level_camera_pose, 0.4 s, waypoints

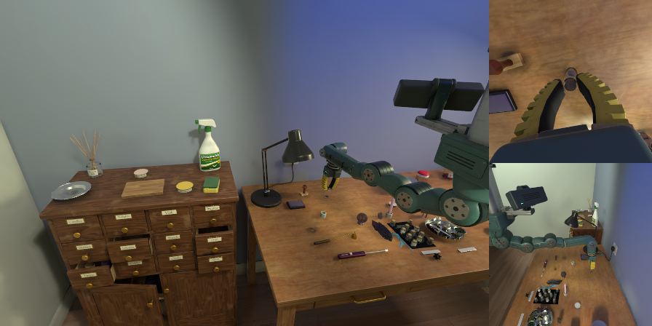R 456 715 1188, -3 99 10, 96 0 28, 23. Base. Camera 778, 0 43 90, 100 0 0
R614679547497599510596500528023 B500500500

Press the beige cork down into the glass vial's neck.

R614676547497599510596500528022
